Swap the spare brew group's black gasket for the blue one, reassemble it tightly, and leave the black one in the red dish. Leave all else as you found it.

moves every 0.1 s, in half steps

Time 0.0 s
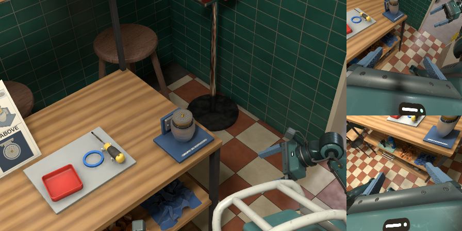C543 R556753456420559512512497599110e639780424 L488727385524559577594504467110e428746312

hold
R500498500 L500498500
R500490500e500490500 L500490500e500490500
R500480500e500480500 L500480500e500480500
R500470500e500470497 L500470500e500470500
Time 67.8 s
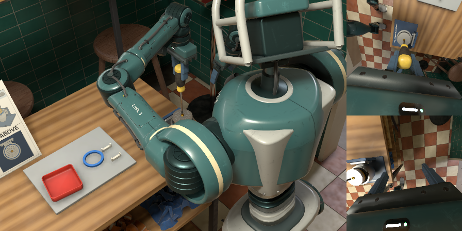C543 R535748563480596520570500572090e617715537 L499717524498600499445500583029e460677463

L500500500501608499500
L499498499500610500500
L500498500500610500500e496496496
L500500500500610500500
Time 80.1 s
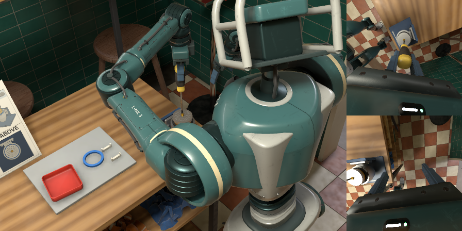C543 R535748563480596520570500572090e616717538 L498717524498600500502500600029e459677462

L500498500500610500500
L500502500500610500500
L500500500501610499500
L500500500501606499500
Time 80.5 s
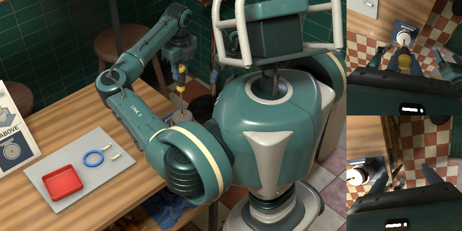C543 R535748563480596520570500572090e617716538 L498717524499600501575500566029e458677462

L500498500501596499500
L500498500500578500500
L500500500500550500500
L500500500500524500500
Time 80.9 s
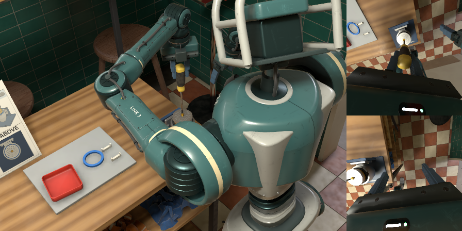C543 R535748563480596520570500572090e617716538 L499716524500600502599500515029e458678462

L500500500500510500500
hold
hold
L500502500
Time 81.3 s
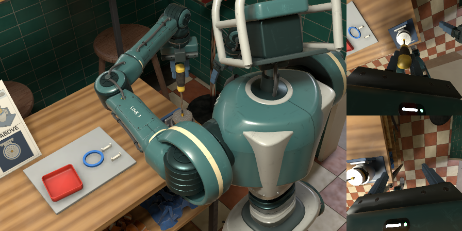C543 R535748563480596520570500572090e617716538 L499717524500600502599500510029e458678462

L500506500
L499510499
L499510499500494500500
L500506500500462500500e499496499
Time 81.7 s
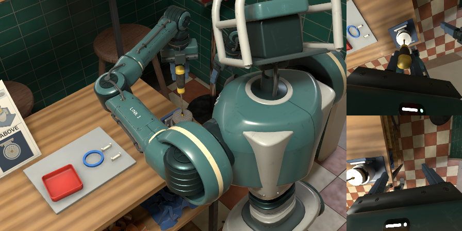C543 R535747563480596520570500572090e617716538 L498718524500600502599500515029e458679462

L500502500500428500500
L500504500500404500500
L500502500499394501500
L501502501499390501500
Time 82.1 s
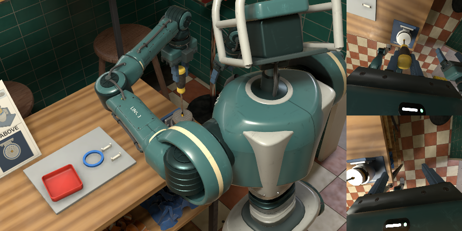C543 R535748563480596520570500572090e617716538 L499718524499600501564500577029e458678462

L499502501499390501500e503498500
L500502500500392500500
L500502500500390500500
L500502500499390501500
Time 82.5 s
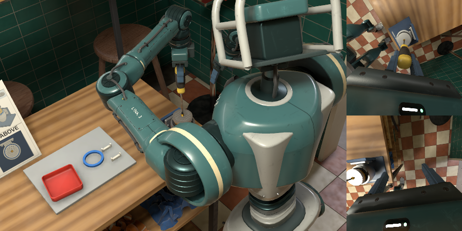C543 R535747563480596520570500572090e616717538 L498718524498600500487500599029e459679462

L500502500499390501500
L500502500499390501500e504496504
L499502501499390501500
Re500498500 L500502500499390501500e499490499
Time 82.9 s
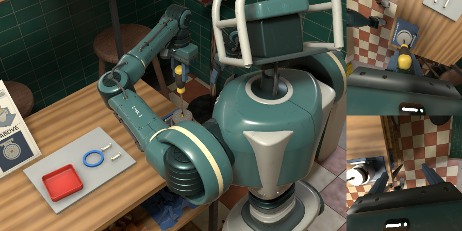C543 R535748563480596520570500572090e617716538 L498718524499600498418500557029e460679463

L500502500499390501500e499480499
L500502500500390500500
L499502499500390500500
L500502500499392501500
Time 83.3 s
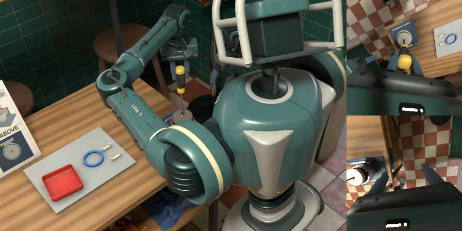C543 R535748563480596520570500572090e617716538 L498718524500600498402500478029e459677462

L500502500499390501500e500500500
L500502500499392501500
L499502499500390500500
L499502499500390500500e496498499
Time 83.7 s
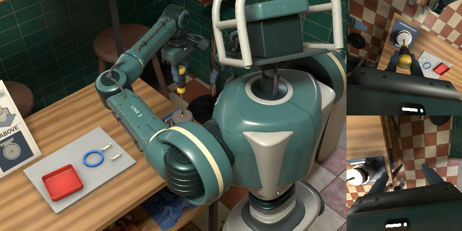C543 R535747563480596520570500572090e617716538 L498718524502600499450500414029e458677462

L500502500500392500500
L500502500500400500500
L500502500500412500500
L500494500500450500500
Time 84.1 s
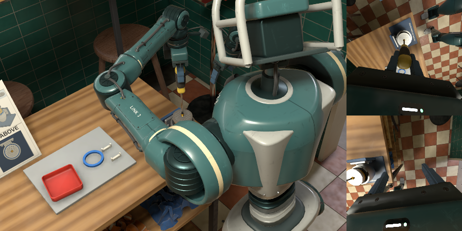C543 R535748563480596520570500572090e617716538 L498718524502600501516500401029e458677461

L500488500500494500500e503488503
L500488500500536500500e503486503
L500494500500568500500e504494504
L500498500500592500500
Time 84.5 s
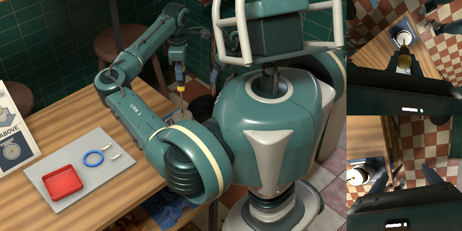C543 R535748563480596520570500572090e617715538 L498716524502600500482500402029e458675462

L500500500500604500500
L500498500500608500500
L500498500500610500500
L500500500500610500500e503492500
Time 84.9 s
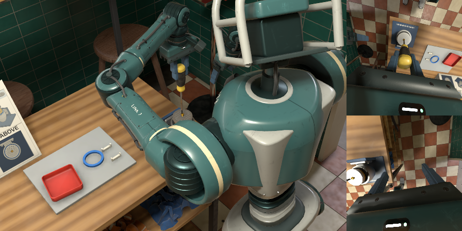C543 R535748563480596520570500572090e617716538 L498716524501600498416500446029e459676462

L501500501500610500500
L501498501500608500500
L500496500501610499500
L499500499500610500500
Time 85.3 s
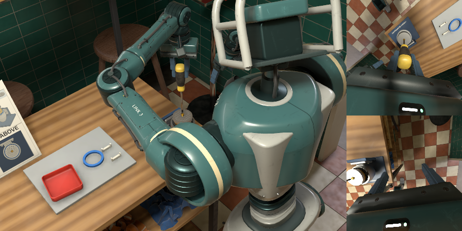C543 R535747563480596520570500572090e616717538 L498716524499600499403500525029e459676463

L499500499500610500500e499492499
L501500501500608500500
L500500500500610500500
L501500499500610500500
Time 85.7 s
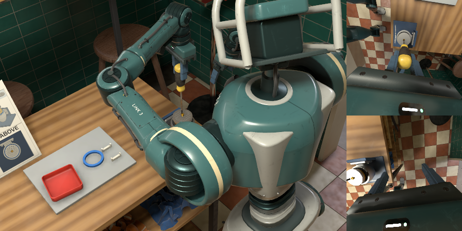C543 R535748563480596520570500572090e617717538 L498716524498600499452500588029e459675463

L500500500500610500500
L500500500500610500500e496498496
L500500500500608500500
L500500500501610499500
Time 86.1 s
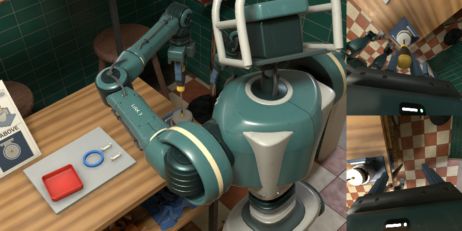C543 R535748563480596520570500572090e617716538 L498716524498600501532500595029e459675462

L500500500501610499500
L500500500500610500500e496494496
L500500500500606500500
L500498500500594500500
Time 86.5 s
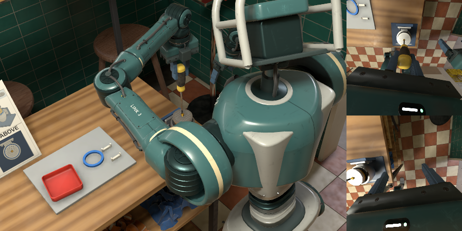C543 R535748563480596520570500572090e617716538 L499716524499600502591500542029e458675462

L500498500500578500500
L500500500500550500500
L500500500500524500500
hold
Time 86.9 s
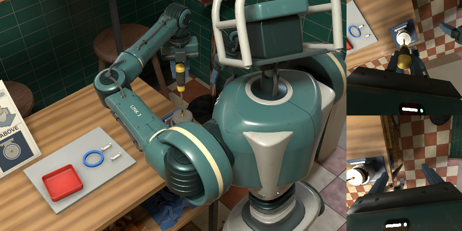C543 R535748563480596520570500572090e617716538 L499716524500600502599500511029e458676462

L499500499500502500500
hold
L500500500
hold
L500502500
L500506500
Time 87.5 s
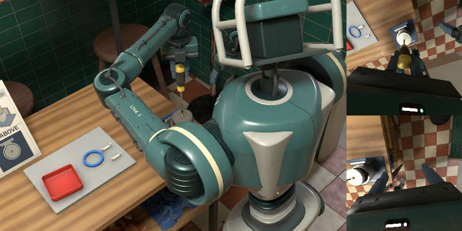C543 R535748563480596520570500572090e617716538 L498716524500600502599500511029e458676461

L500510500
L500510500500496500500
L500506500500468500500
L500502500500434500500
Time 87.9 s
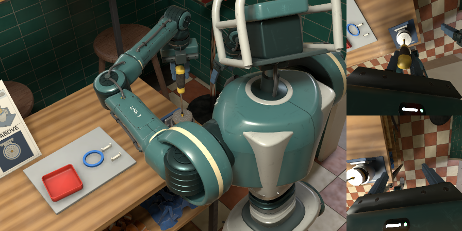C543 R535747563480596520570500572090e617716538 L498718524500600502598500521029e458677461

L500502500500410500500e501496501
L500502500500396500500
L500502500500392500500
L500502500499390501500
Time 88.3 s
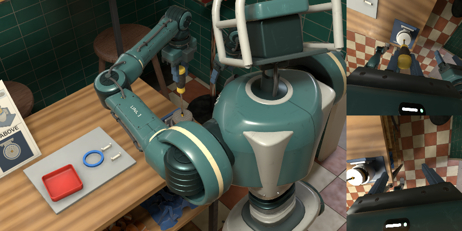C543 R535748563480596520570500572090e617716538 L498718524499600502559500581029e458677462

L500502500499390501500e504498501
Re500500500 L500502500500390500500
L499502501500390500500
L499502501499390501500
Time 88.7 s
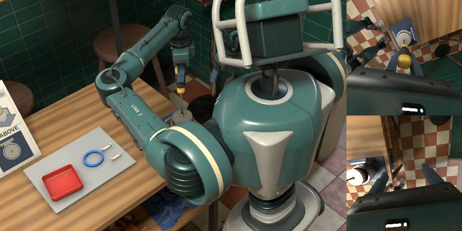C543 R535747563480596520570500572090e617716538 L498718524498600500480500598029e459676462

L500502500499390501500
L500502500499390501500
L500502500500390500500
L500502500500390500500e499500499
